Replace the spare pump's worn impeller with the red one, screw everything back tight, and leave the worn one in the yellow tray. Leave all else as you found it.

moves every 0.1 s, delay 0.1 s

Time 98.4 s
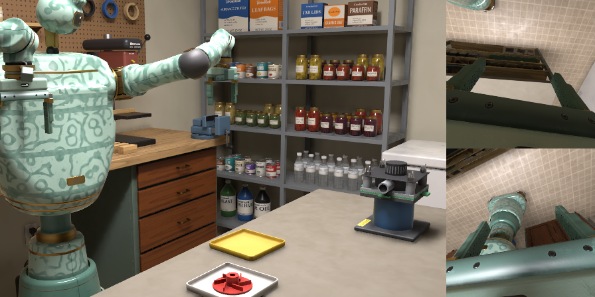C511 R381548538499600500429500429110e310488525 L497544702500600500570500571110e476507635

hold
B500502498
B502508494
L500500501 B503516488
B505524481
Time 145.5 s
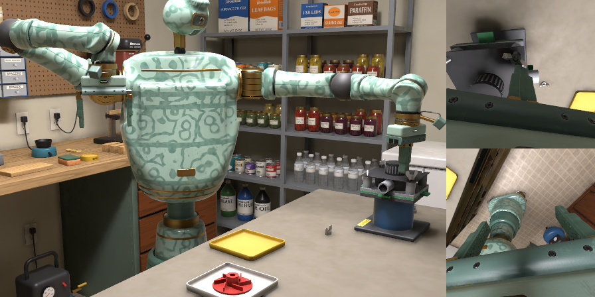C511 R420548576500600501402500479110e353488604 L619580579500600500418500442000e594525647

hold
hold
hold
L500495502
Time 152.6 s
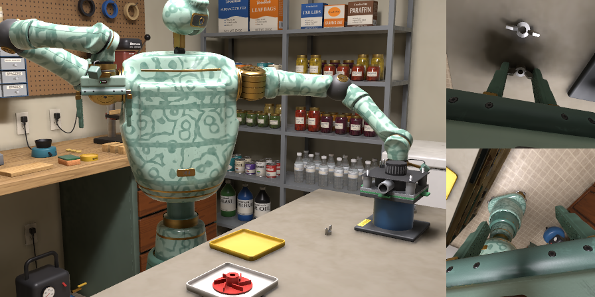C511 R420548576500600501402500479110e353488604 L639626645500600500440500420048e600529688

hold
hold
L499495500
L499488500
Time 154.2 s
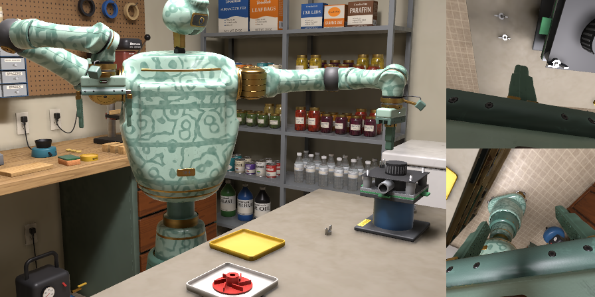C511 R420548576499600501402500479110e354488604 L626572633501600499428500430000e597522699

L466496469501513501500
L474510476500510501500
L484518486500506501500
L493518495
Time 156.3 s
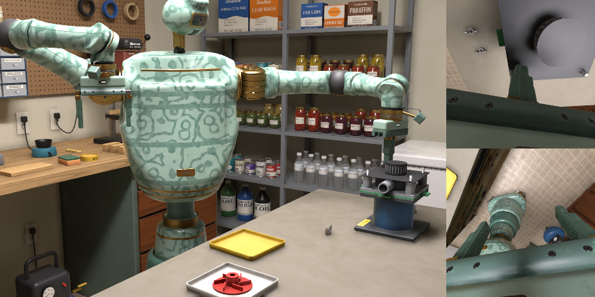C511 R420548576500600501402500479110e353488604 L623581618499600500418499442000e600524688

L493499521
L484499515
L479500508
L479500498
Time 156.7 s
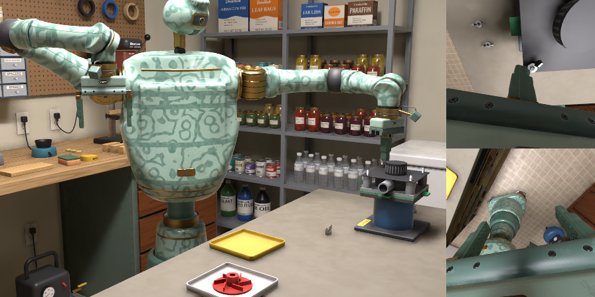C511 R420548576500600501402500479110e354488604 L620581625500600500418500442000e598522695

L483499489
L488499481
L497499478
L508499481
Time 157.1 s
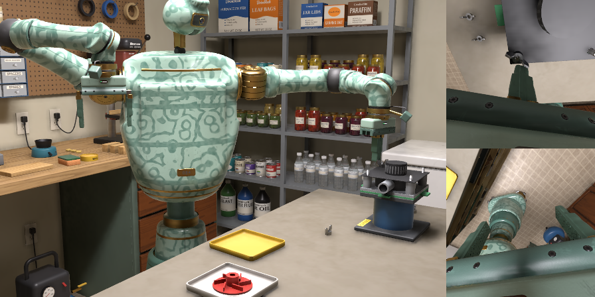C511 R420548576500600501402500479110e354488604 L614581620500600500418500442000e599523690

L516499485
L520500494
L520500504
L516499514
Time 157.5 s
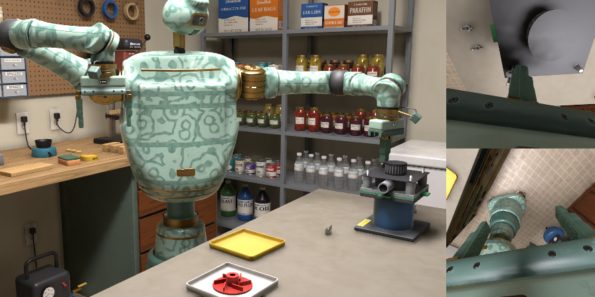C511 R420548576500600501402500479110e353488604 L620581616499600500418500442000e600524685

L511499520
L501500522
L492500520
L484500514e497499517
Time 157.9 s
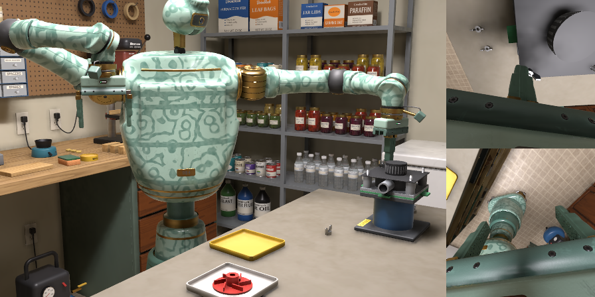C511 R420548576500600501402500479110e353488604 L623581623500600500418500442000e599522693

L479499506e499501510
L480499495e500502500
L483499487
L490499481
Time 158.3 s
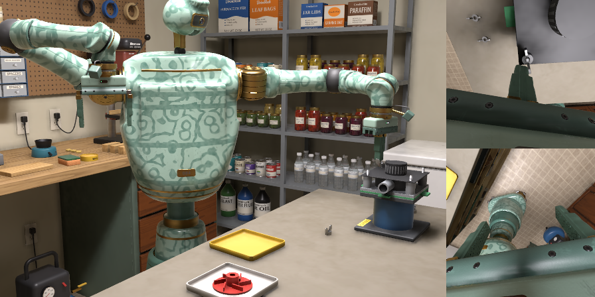C511 R421548577499600501402500479110e354488604 L616581624500600500419500442000e599523694

L499499478
L510499482
L517499487
L521500496
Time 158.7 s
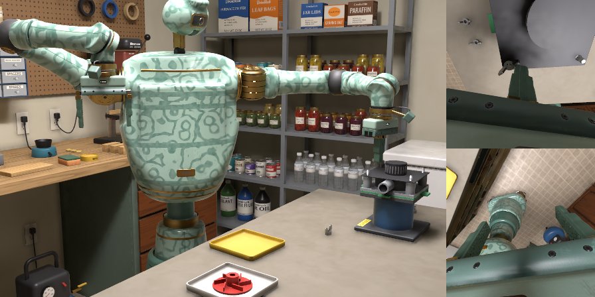C511 R420548576500600501402500479110e353488604 L617581617500600500418500442000e600524686

L520500506
L516499516
L509499521
L498500521
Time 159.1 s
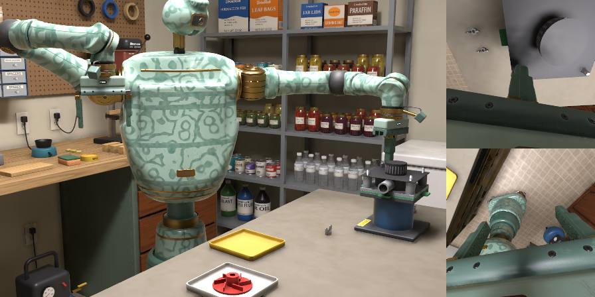C511 R420548576500600501402500479110e353488604 L624581620500600500418500442000e600524689

L489500518
L482500513
L478499505
L480499493
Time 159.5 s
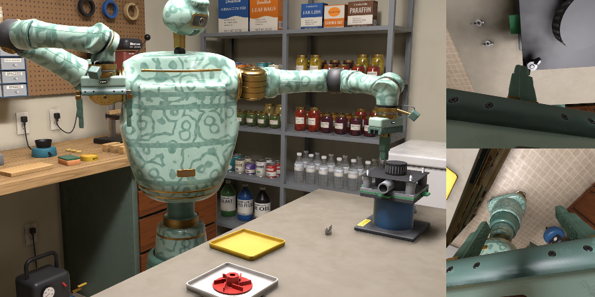C511 R420548576499600501402500479110e353488604 L619581626500600500418500442000e598522695

L484499484
L492499479
L502499479
L512500483
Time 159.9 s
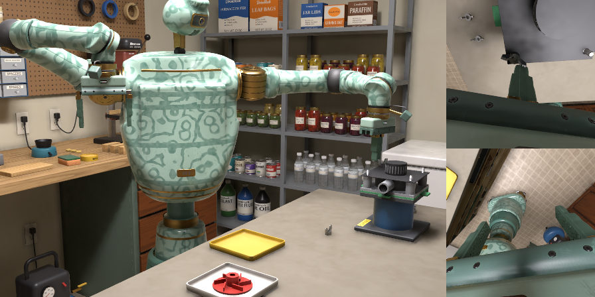C511 R420548576500600501402500479110e353488604 L614580620500600500419500442000e600524689

L519500489
L521500499
L520499509
L515499517
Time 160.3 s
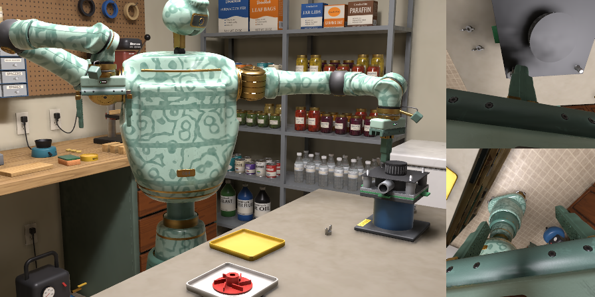C511 R420548576500600501402500479110e353488604 L621580616499600500418500442000e600524686

L507500521
L496500521
L487499518
L480499510
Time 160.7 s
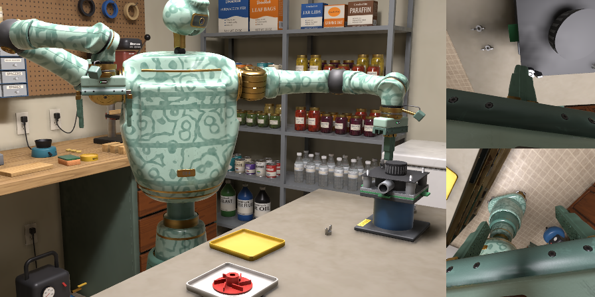C511 R420548576499600501402500479110e353488604 L623580624500600500418500442000e599523694

L478499501
L482500491
L485500485
L491499488
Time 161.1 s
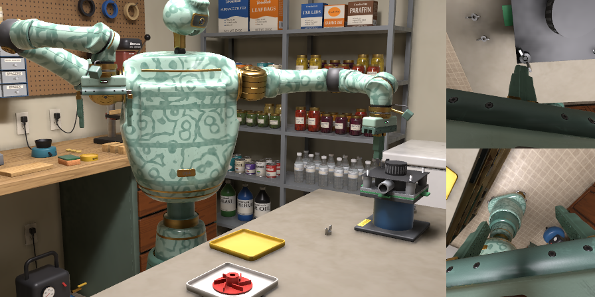C511 R420548577499600501402500479110e354488604 L615580623501600500419500442000e599523693

hold
L500500499
hold
L500499500
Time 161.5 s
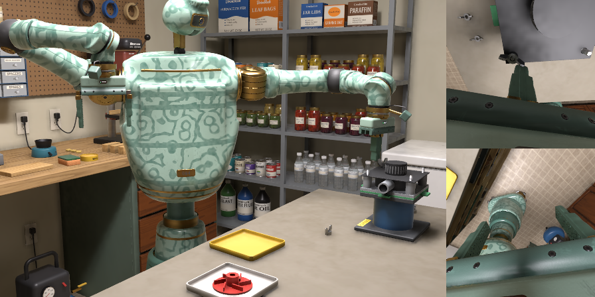C511 R420548576500600501402500479110e353488604 L614580621500600500418500442000e599523692

L500495501
L500491502
L501492502
L503494501500501500540
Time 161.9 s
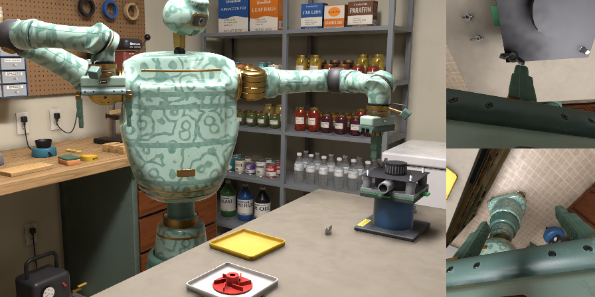C511 R420548576500600501402500479110e353488604 L614578622500600500418500442000e599523692

L506497499500504500540
L508499499500506500540
L509500499500506500520
L509499499500505500500
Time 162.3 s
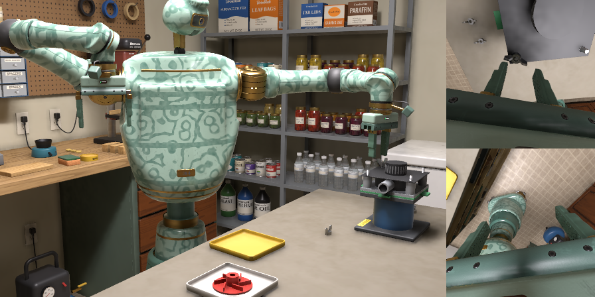C511 R420548576500600501402500479110e353488604 L617577621500600500415500447054e599523691

L506500499500504500500
L504501499
L502505500500501500500
L500510500
